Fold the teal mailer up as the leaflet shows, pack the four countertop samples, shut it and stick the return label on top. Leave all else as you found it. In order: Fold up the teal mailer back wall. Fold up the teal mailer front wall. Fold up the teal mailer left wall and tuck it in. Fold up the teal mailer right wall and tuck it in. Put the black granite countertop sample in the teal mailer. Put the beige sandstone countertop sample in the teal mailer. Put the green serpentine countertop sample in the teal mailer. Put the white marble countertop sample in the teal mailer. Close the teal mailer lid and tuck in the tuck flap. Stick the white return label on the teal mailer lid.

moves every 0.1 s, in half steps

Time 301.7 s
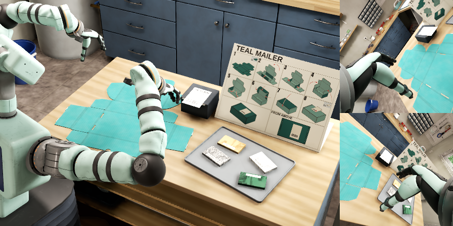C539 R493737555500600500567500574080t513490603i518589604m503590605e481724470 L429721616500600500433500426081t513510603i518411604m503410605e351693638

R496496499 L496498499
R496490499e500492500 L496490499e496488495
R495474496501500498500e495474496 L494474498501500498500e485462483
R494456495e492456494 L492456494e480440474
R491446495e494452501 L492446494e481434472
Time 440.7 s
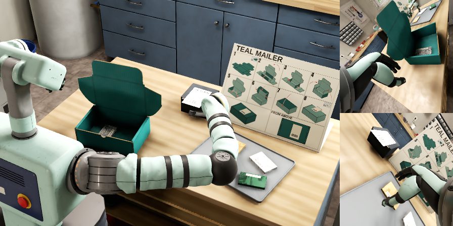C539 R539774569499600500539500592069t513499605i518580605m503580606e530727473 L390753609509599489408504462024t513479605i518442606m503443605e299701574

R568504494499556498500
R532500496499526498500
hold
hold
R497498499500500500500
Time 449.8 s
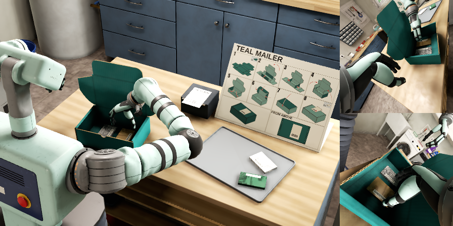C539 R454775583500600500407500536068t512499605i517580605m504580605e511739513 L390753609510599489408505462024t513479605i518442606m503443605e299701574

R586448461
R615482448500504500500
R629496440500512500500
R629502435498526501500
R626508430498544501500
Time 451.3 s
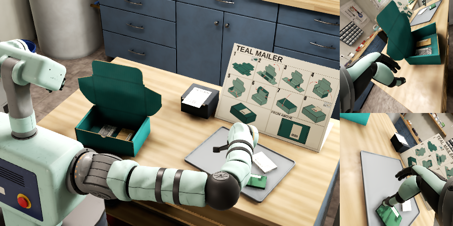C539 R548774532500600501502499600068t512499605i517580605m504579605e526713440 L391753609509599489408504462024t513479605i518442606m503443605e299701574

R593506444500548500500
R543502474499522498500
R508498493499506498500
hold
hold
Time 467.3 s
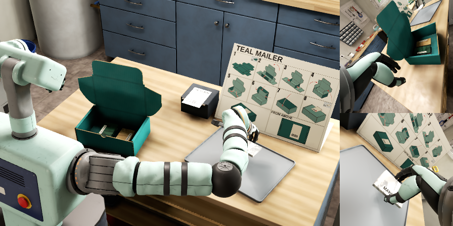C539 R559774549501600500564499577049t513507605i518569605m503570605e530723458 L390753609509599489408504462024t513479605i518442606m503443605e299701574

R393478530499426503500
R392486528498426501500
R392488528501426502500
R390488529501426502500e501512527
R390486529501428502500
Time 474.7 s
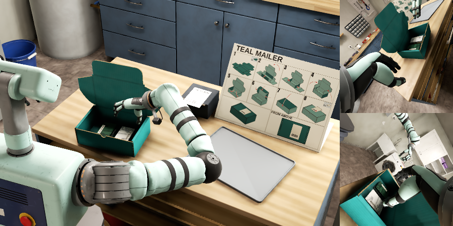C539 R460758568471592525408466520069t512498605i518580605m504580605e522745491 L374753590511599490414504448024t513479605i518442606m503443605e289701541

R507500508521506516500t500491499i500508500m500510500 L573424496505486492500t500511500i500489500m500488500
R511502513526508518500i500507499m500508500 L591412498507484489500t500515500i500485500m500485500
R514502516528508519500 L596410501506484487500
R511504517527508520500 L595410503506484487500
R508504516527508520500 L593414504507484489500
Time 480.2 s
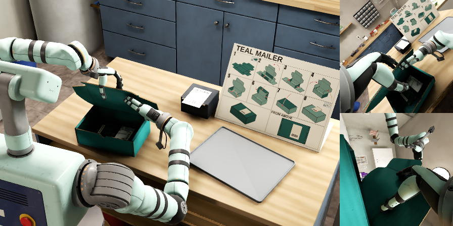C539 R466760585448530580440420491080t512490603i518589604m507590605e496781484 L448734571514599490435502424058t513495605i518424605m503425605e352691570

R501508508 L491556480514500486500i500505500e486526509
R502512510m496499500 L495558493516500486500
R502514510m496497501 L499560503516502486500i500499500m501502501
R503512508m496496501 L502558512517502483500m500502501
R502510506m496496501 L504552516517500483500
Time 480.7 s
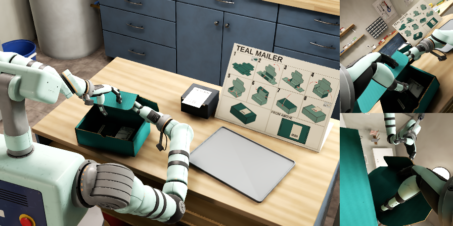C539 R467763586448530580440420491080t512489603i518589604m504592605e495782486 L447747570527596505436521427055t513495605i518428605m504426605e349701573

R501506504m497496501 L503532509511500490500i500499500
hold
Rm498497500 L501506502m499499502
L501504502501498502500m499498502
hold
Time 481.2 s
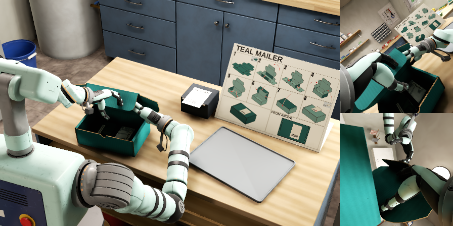C539 R467764587448531580440420492080t512489603i518589604m503589606e494782486 L448752572534593512437531429055t513495605i518427605m504429605e349706574

Rm499498500 Lm499497501
L499504503498500501500
Lm499496501
Lm499496501
Rm499499499 Lm499496501
hold
Lm499495501
hold
hold
Rm500501500 Lm499495501
Lm499494501
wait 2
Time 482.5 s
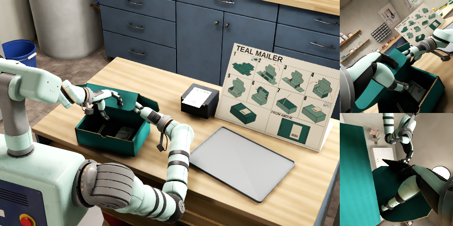C539 R467764587448531580441420492080t512489603i518589604m503588606e495782486 L448752572534593512437531429055t513495605i518427605m504427605e349707574

Rm500502499
L501502504
Lm498494500
Rm500503499
Lm499493500
Lm499493501
Rm500503499
hold
Rm500504499 Lm499493501
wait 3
Rm500504499 Lm500492501
Rm500505499
Lm500492502
hold
Rt501500500
hold
Rm500505498
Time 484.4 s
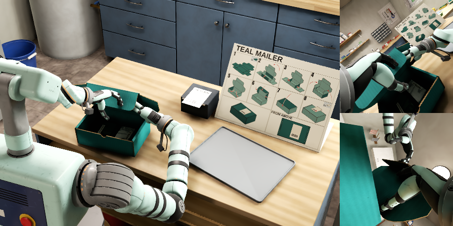C539 R467765587448531580441420493080t512490603i518589604m503589606e495782486 L448752572534593512437531429056t513495605i518427605m503427606e349707574

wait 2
Rt500499500 Lm499492500
hold
Lm499491500
hold
Ri500498501m501503499 Lt500501500i500499500
R502494493500500500500t500501500i500497501m500501500 L502482489496500501500t500506500i500493500m500485500
R510492486496500501500t500509502i499492502m500497500 L503454467490500502500t500512500i500488500m500477498
R521494482492500501500t500519504i499487503m500491501 L484438468491508505500m500479497
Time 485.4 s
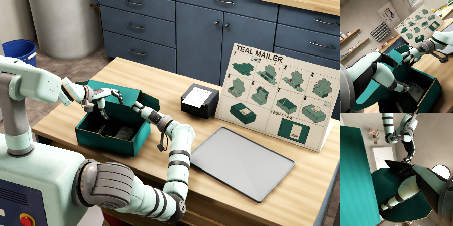C539 R468764586448532579441419494080t513492604i518584606m503590605e496782485 L448748568533594508437529427072t513501605i518420606m503413605e350703574

R530494483492500503500t500501500i500501499m500496500 L452440490500518511500
R534494481494500502500 L419448517505526513500m500499500
R536496482496500501500 L397452538506530517500m500509502
R537496484496500500500 L387454546509534518500m500512502
R541496483496502500500t500498500e525484487 L387454546511536517500
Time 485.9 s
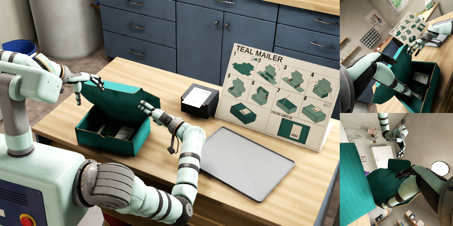C539 R478764582447536577442418499077t513494604i518581607m503585605e501780481 L427734573522597506419522446081t513507604i518415605m503410605e324694567

R545490477495506493500 L394472554515536518500
R548478474492512479500 L405498565524536519500
R550472475488518468500 L411520576532538518500
R550466475488524462500 L415532582537538518500
R550462473487526458500 L417538586539538520500
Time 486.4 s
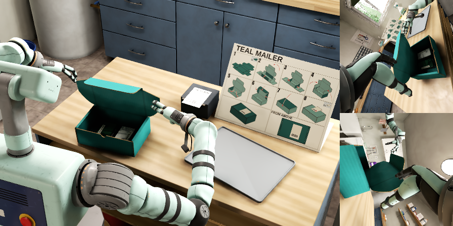C539 R492759575468552579427433514078t513493604i518582606m503586605e514772471 L401735593511597524403516482080t513507604i518415605m503414605e304699556

R550462473486526456500 L418540584541538519500m500501500
R545472490486520452500 L439546584545538513500
R537486514488514445500 L472554585552538508500e502540512
R533500539491510440500 L505564588557538505500e518554525
R530510557489506436500 L529570591559540499500e531578538
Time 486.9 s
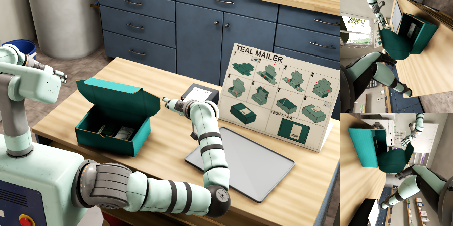C539 R504754575507566575410472533078t513493604i518582606m503586605e527753469 L389747615515582555402506518080t513507604i518415605m503414605e301710557

R522508547490502450500 L529552566545530496500
R508502521495502476500 L512524527523512498500
R499494498
hold
hold
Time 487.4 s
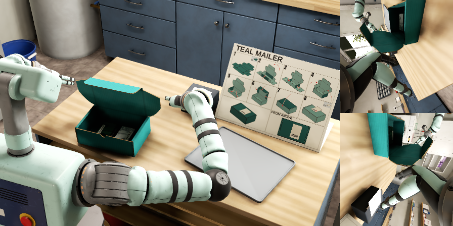C539 R509756582528565571407500536078t513493604i518582606m503586605e527748476 L393756627527565571407500536080t513507604i518415605m503414605e304718560

hold
hold
R498502501 L503498501
R499500498 L504496499
hold
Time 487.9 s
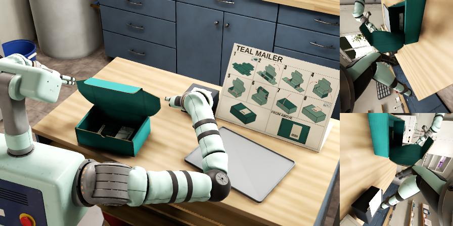C539 R509757583527565571407500536078t513493604i518582606m503586605e527748476 L394756627527565571406500535080t513507604i518415605m503414605e304719561

hold
hold
R473498501 L522498483502502499500
R449500502 L542498470
R453500488 L530502461
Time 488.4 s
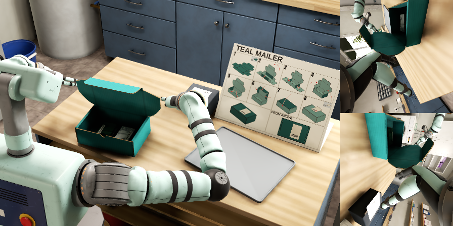C539 R504757583528565571407500537077t513493604i518582606m503583606e527748477 L398756625527565571407500536078t513507604i518415605m503417606e306718562

R460504472 L512504453
R460510468m501510498 L508510448m502489498
R469510467m502509498 L502510454499502503500m502491498
R469510469499494498500 L501510457499506503500m501493499
R467510474499490498500m501506499 L504510460501508502500m501495499
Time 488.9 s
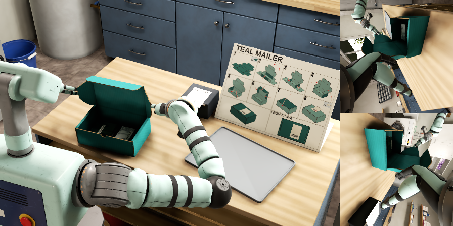C539 R495759575526565572406499534079t513493604i518582606m504586605e528750472 L400759612530565570408501538080t513507604i518415605m504414605e302716559

R477506483 L503506473501506502500
hold
Rm500501499 L500496496m500499500
R499496498m500500499
hold
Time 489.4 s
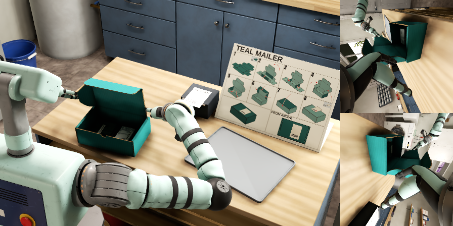C539 R492760573524565572405500532080t513493604i518583606m504588605e528751471 L400760609531565569409500541081t513507604i518415605m504412605e302716559

R497494499500496500500m499500500 L503496497500504500500m499500500
R484486502500482500500m499500500 L514488491500518500500m500501500
R470480507500468500500m499500500 L527482488500532500500m500501500
R467484514500456500500 L534484489500544500500
R468492518500450500500m500500501 L538490492500552500500
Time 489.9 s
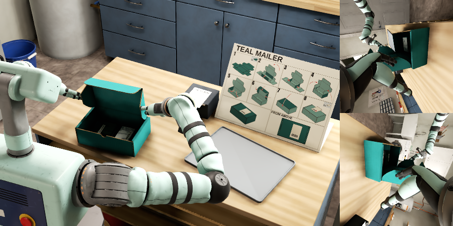C539 R486758576504565576400500506078t513493604i518583606m503585605e527749476 L407757607548565558423500564079t513507604i518415605m504416606e305721561

R468494523500450500500m500501500 L540492494500552500500m499498499e552540532
R470494524500454500500 L538494494501546497500e556528530
R481494513500472500500 L524494495501528497500m499497499e539518520
R492496501500490500500m499504500 L509496495
R496496495 Lm499495500
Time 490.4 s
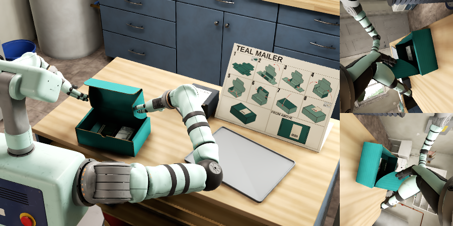C539 R480757580483565574402500478078t513493604i518583606m504584605e523749487 L414757606563565543444500583079t513507604i518415605m503416605e315727567

Rm499505500
hold
Rt500501500i500504499m500503499 Lt500499500m500498500
R515496488500516500500t500507500i500498499m500495500 L482496502500486500500t500493500i500507500m500506500
R540494470500538500500t500512500i500492499m500489500 L452494507500464500500t500488500i500512500m500512500
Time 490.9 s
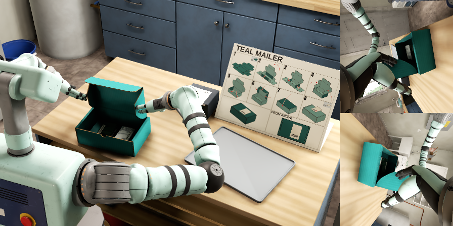C539 R483757579490565575401500487073t513497605i518582606m503583605e524749485 L411757607559565548437500578072t513503605i518419606m503418605e313727566

R556488460500544500500i500490500m500489500 L433488508498456501500t500494501i500504501m500502500
R562482460498540501500t500503500i500499500m500499500 L427482510496458501500t501480500i500512501m500506500
R547482476486536509500t500511500i500494501m500496500 L452482514484464502500t502466495i499522498m500512499
R522486501470534522500t501519499i500488500m500493500 L487486516463466505500t503459490i499528496m501516498
R503490520459534532500t500500499i500500499m500498500 L511488517449466506500t502472490i500520495m500514498e532468522
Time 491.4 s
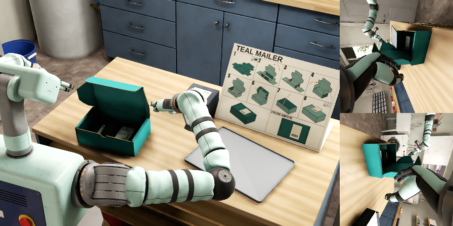C539 R494754573509577564403491524042t513515605i518569606m503571605e530742473 L399754611537577552413509548010t515464600i517447604m504434604e303718559

R494490525456534536500t500496500i500503499m500499500 L521488516444466504500t498523503i501486501m500497501e539468526
R489488523454534536500t499489500i500505499m500503500 L523488511442466504500t497535506i501477502m500490501
R488486519454534536500m500501500 L524488506440468505500t498532505m500490501
R488488519454534536500 L522488507439466503500
R491490522454534536500 L522490509441466502500
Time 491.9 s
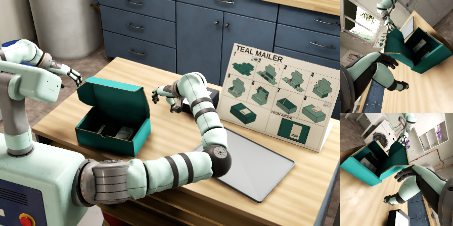C539 R492753579492597524423479560056t512505604i518574605m503573605e528733486 L405752613523597511403522509054t513494604i518427605m503427605e315712566

R492490524454534536500 L524490513442466504500
R491492522454534536500 L522492513442466504500e551514524
R493494522454534536500 L521494511442468504500e551534522
R492494520454534538500 L521494509441468502500e553540521
R492492514467524527500 L513494506456474503500e539528513
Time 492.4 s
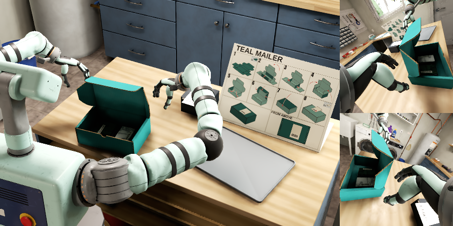C539 R489751585460591489453489587056t512505604i518574605m503573605e523728497 L411751616522591465405511470056t513495604i518427605m503427605e328716572

R498494505485510512500 L504496500482488502500
hold
R498496494
hold
hold
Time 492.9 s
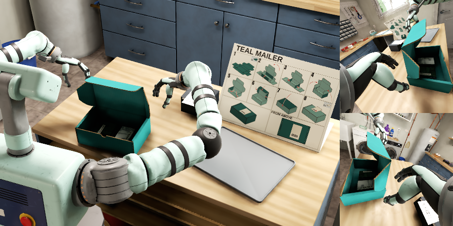C539 R489751585457589487455491589056t512505604i518574605m503573605e522727499 L411751616522590462406509467056t513495604i518427605m503427605e330717573

hold
hold
R499496496 L498496494
hold
hold
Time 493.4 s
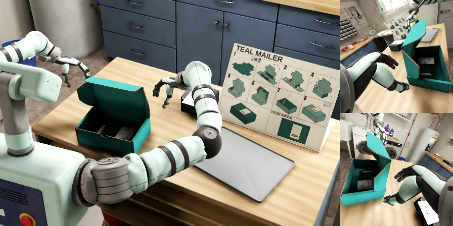C539 R489751585457589487455491589056t512505604i518574605m503573605e522727498 L411751615522590462406509467056t513495604i518427605m503427605e329717572

R500496496
hold
R492496501 L507496495498500501500
R464496518494496500500 L536496489494504502500e542514510
R441496530490494502500 L561498482491506503500e565524514
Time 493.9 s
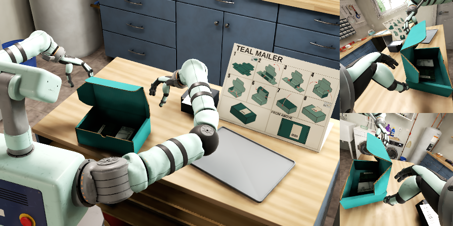C539 R486751586457589485454493588056t512505604i518574605m503573605e520727501 L414750614521589460406508468056t513495604i518427605m503427605e333718573

R438500523496498501500 L561502473494500502500e544524509
R446502505504506500500 L545502466503494497500
R455500482512514498500 L525500457512486493500
R459500470520518497500 L511500449517484489500
R459504470523510498500 L509504450517490487500
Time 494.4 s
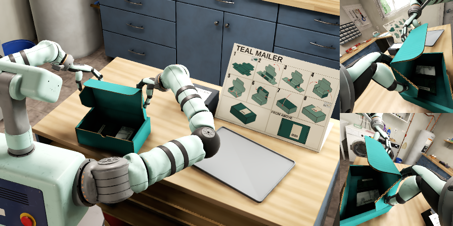C539 R471752586457590496461486591056t511504604i518574605m503573605e521728500 L425752604528590468409514461056t511495604i518427605m503427605e330721573

R461510474522500501500 L511510455514500486500
R473520472520490514500t502501501 L503518461506510476500
R484528468520484525500t503502501 L489528464499516468500t502499500
R489532464526486518500 L483532466508514469500t503498500
R489532464532490505500 L485532465520510473500
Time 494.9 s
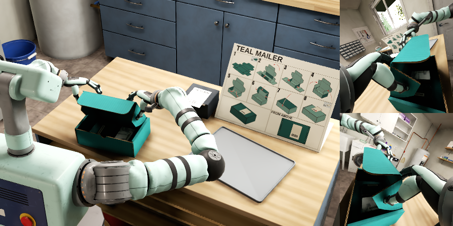C539 R464759579447584511456462581057t513504605i518574605m503573605e524741490 L425758595546584472412538471057t513496604i518426605m503427605e320733568

R489530464538494494500t500503500i500495501m500498500 L485530465532506477500t502498501i500501501
R491528469536498489500t500505500i500493501m500497500 L487526471535502485500
R493516481523500492500 L491514482523500492500t501498501
R497504492t501505500 L497504492i500502500
Ri500494500 Lt500494500i500502500m500502500
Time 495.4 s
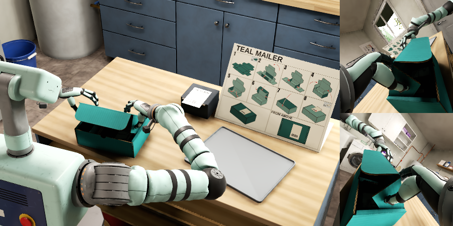C539 R463763575452583528452448571053t512506605i517573606m503571605e525750481 L422763590554583488416552481057t513496605i518426606m503427605e313742563

Rt501505500 Lt500493500i500503500
Rm500499500
Rt500503500 Li500504500m500502500
Rt500502500i500496500
Rt500501500m500501500 Lt500495500
